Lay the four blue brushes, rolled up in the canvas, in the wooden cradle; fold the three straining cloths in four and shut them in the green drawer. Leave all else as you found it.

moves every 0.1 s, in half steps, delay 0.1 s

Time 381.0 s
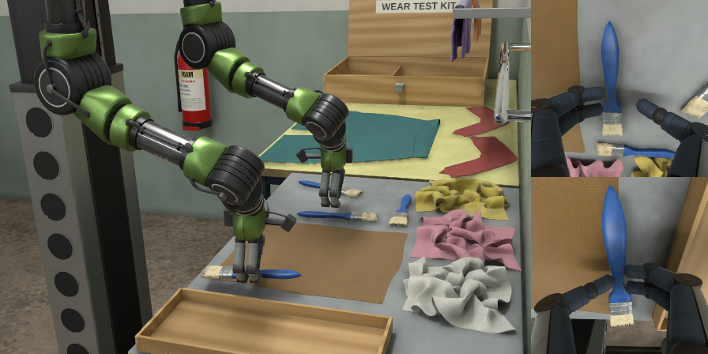C520 R488643519500600500481500402011t500485629i512513631m488515631e413553536 L534642601500600500531500595040t500530629i512473631m488472631e464553631

R511496530500462500500 L506492530500506500500
R513498529500464500500 L506494530500508500500
R513498529500462500500 L506496530500508500500
R511498530500462500500 L506498530502508499500
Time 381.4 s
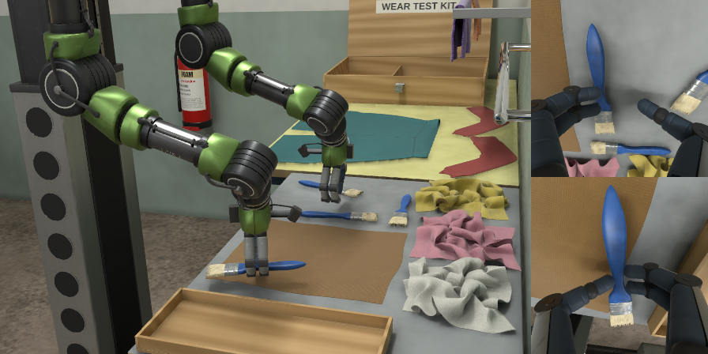C520 R490643524500600500502500400011t500485629i512513631m488515631e416553534 L535641606500600500535500594043t500531630i512470631m488470631e462553633

R513498529500462500500 L504500530502508499500
R513498529502464499500 L504500530500508500500
R513500529502464499500 L504500530500510500500
R511500530501462502500 L506500530500510500500
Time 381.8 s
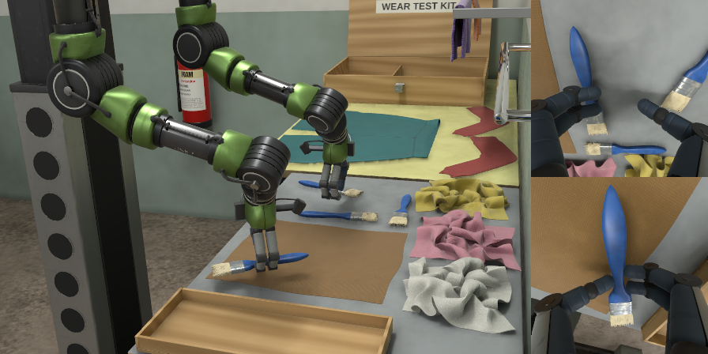C520 R492643528500600500522500403011t500485629i512513631m488515631e419553532 L536641611500600500539500592043t500531630i512470631m488470631e461553634

R513498529500462500500 L506500530
R513498531500462500500 L506500530499508498500
R513498531500462500500 L507500531500508500500
R513498531500462500500 L504500530500510500500
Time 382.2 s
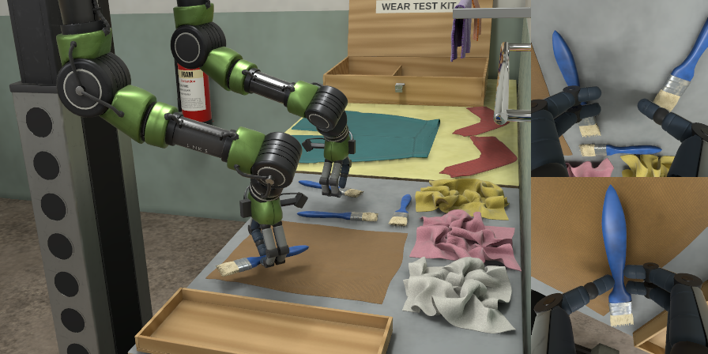C520 R495643533500600500542500409011t500485629i512513631m488515631e423553532 L537642615500600500543500590043t500531630i512470631m488470631e459553635

R511500530500464500500 L504498530500508500500
R511498530500464500500 L504498530500508500500
R513498529500464500500 L506498530499508498500
R511498530500462500500 L506500530501508497500
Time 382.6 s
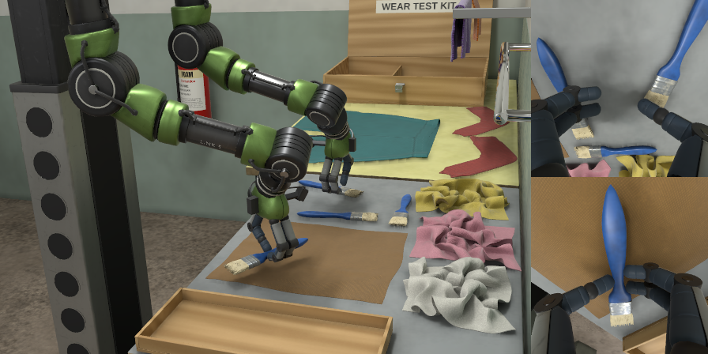C520 R497643538500600500560500420011t500485629i512513631m488515631e428553531 L538642620499600500548501588043t500531630i512470631m488470631e457553636

R513498529500462500500 L506500530502508499500
R513500529500462500500 L506500530502508499500
R513500529501462502500 L506500530500510500500
R513500529500462500500 L504500530500510500500
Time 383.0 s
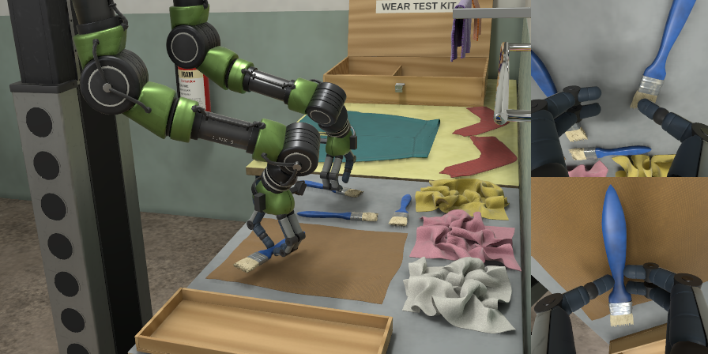C520 R499643543500600500575500434011t500485629i512513631m488515631e432552532 L540642625500600500551500586043t500531630i512470631m488470631e456553637

R511500532500462500500 L504500530500510500500
R515502537500464500500 L504498530500508500500
R517504543502464499500 L506498530499508498500
R518506545500462500500 L506498530499508498500
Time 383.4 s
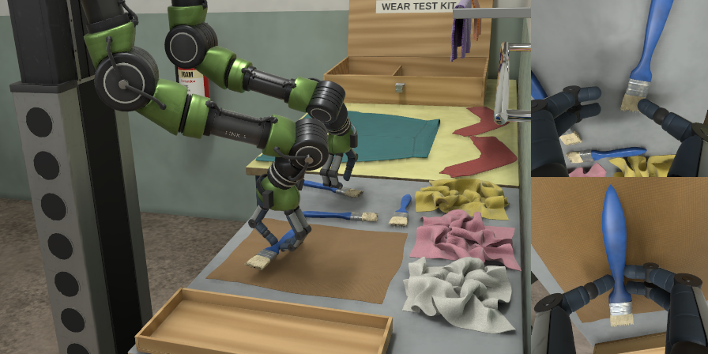C520 R501643548500600500587500451011t500485629i512513631m488515631e438552533 L541642629499600500556500583043t500531630i512470631m488470631e455553637

R517510541500464500500 L506500530500508500500
R515516535500472500500 L505500526502508499500
R509524526500482500500 L504500522502506499500
R505528515 L502500518
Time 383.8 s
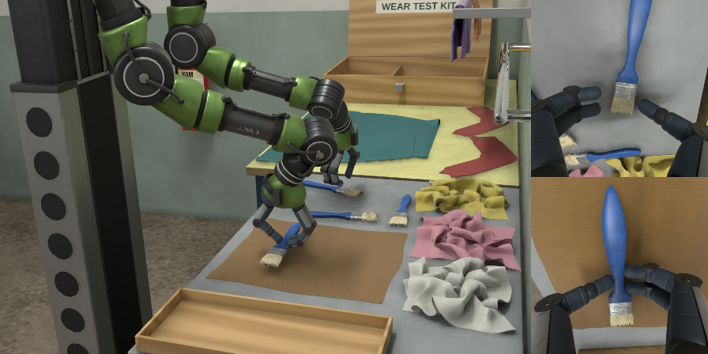C520 R504645554500600500594500467011t500485629i512513631m488515631e444550536 L542642634500600500560500580043t500531630i512470631m488470631e454553637

R501526508 L500498513500504500500
R499516503502498499500 L501498508
hold
hold
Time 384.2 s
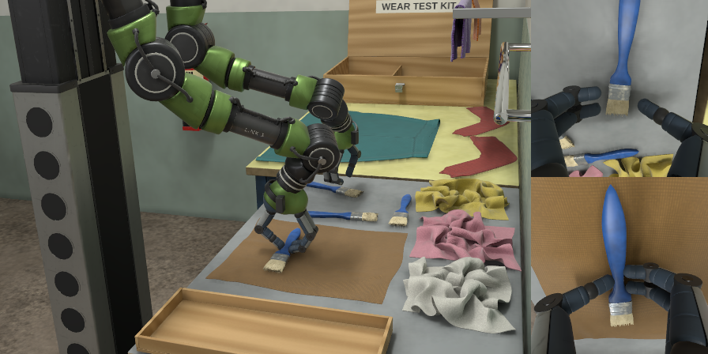C520 R505649556500600500595500470011t500485629i512513631m488515631e449549537 L543642636500600500561500579043t500531630i512470631m488470631e453553637

R497500499500500500500
hold
Ri500498499m500497499
Rt500501499i500499499m500499499
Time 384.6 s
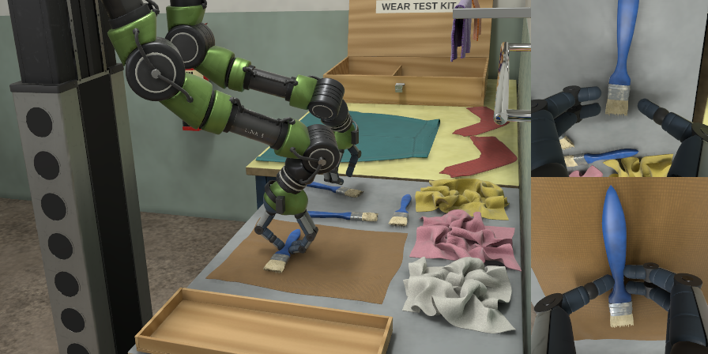C520 R505649556500600500595500470011t500485629i512513631m488514631e449549537 L543642636500600500561500579043t500531630i512470631m488470631e454553637

Rt500499500i500501500m500501500
Rt500498500i500502500m500502500
Rt500497500i500503500m500503500
Rt500493500i500508500m500507500
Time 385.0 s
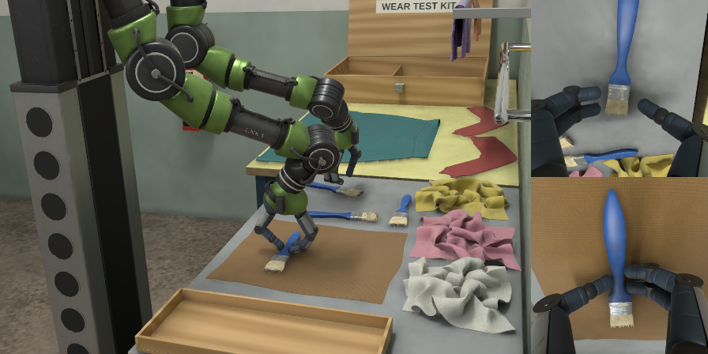C520 R505649556500600500595500470014t500484629i512514631m488516631e449549537 L543642636500600500561500579043t500531630i512470631m488470631e454553637

hold
hold
Rt500498500
hold
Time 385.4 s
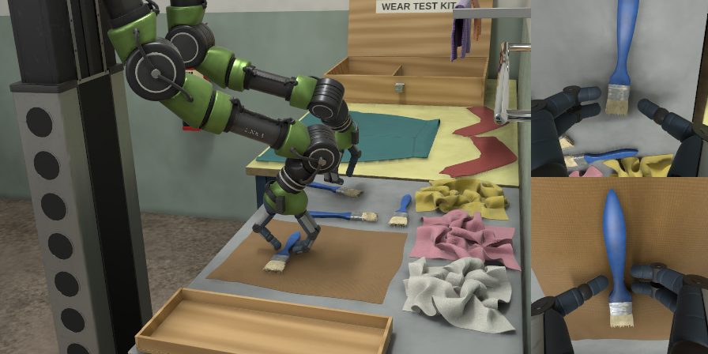C520 R505649556500600500595500470027t500477629i512522631m488522631e449549537 L543642636500600500561500579043t500531630i512470631m488470631e454553637

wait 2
R497478497500502500500 L496500499
R495458491499506498500 L496502499
R485446476499516498500 L494504500
R471450461499528498500 L494506500501500497500
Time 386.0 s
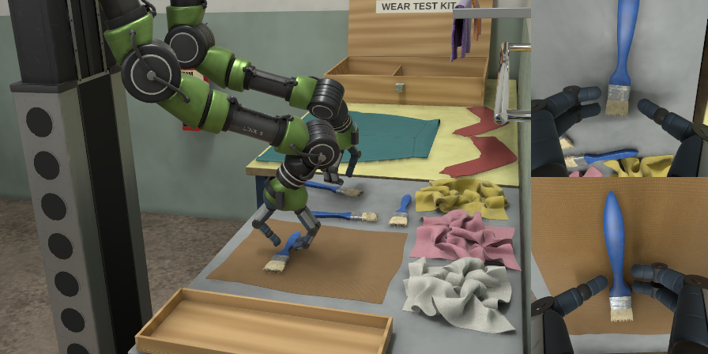C520 R505646555500600500595500469028t500477629i512522631m488522631e447549537 L543642636500600500561500579043t500531630i512470631m488470631e453553637

R462464446501538497500 L492506501
R454476438501544496500 L492508501
R451484435501548496500 L494508500
R451488435499548496500 L494508500
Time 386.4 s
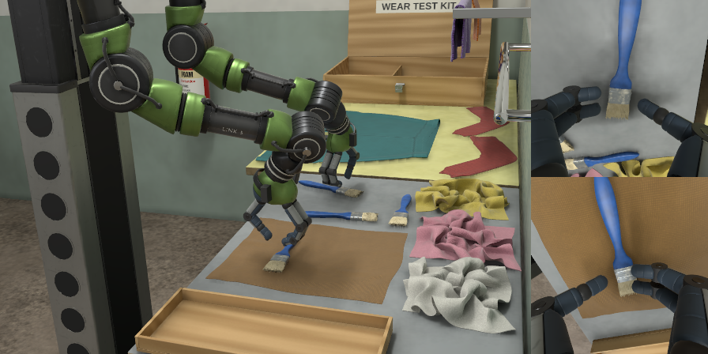C520 R499640547502600500587498450028t500477629i512522631m488522631e435552533 L542644636501600500561499579043t500531630i512470631m488470631e453553637

R451490435499548496500 L494508502
R451490435499548496500 L494508502502502499500
R449490435499548496500 L494510502
R450490437499548496500 L496508499
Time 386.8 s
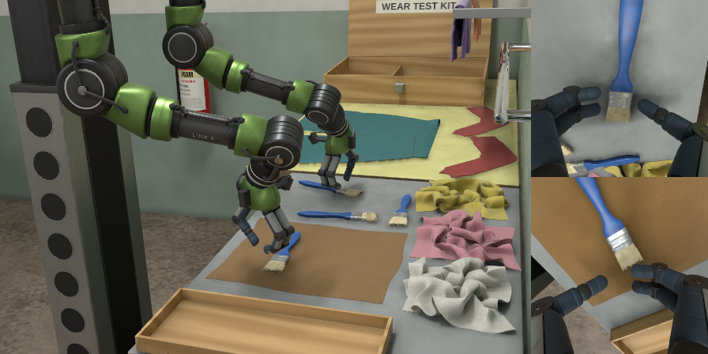C520 R492639536504600499571497429028t500477629i512522631m488522631e423553532 L541645636501600501562499579043t500531630i512470631m488470631e453553637

R453490440501548497500 L496508499
R456492441502548499500 L498508501
R458492443501548502500 L498510501
R461494444501548502500 L498510501
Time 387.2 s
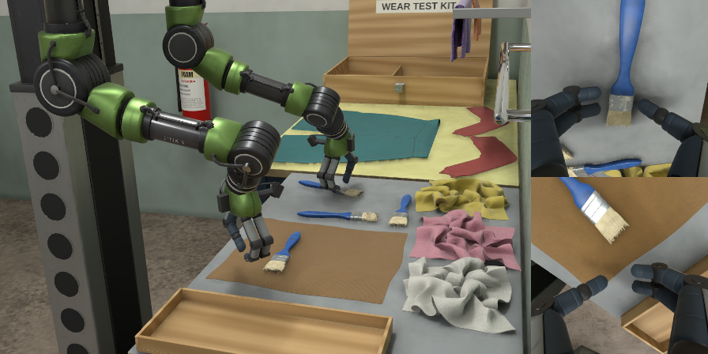C520 R485637527505600499549497413028t500477629i512522631m488522631e413553534 L541647636501600501562498579043t500531630i512470631m488470631e453553637

R461494444501548504500 L498510501
R459494445501548504500 L498508501
R459494445501548504500 L498508501
R459494445501548502500 L498508501
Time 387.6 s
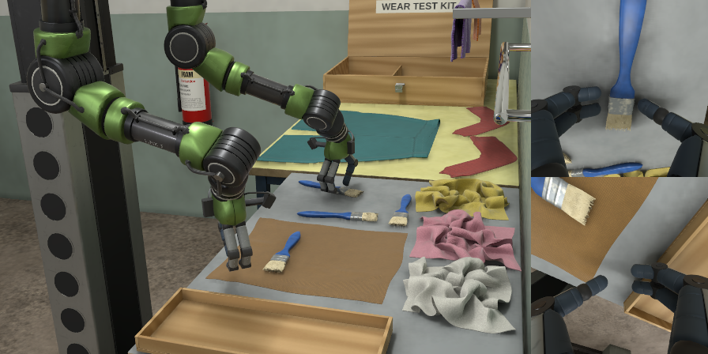C520 R479636518502600499525499403028t500477629i512522631m488522631e409552538 L541648636501600501562498578043t500531630i512470631m488470631e454553637

R463494450501544502500 L498508501
R467494455501540502500 L500508500
R474494463501532502500 L498506501
R479496471501524502500 L498504501
